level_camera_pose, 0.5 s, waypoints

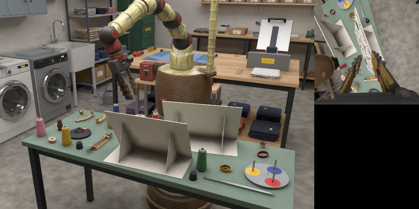R -114 430 1297, 33 94 6, -60 26 -75, 34. Base. Camera 805, 0 35 94, 100 -1 0
R472607574533594506440526425034 B500500500

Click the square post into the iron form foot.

R512618549512599504446510417034
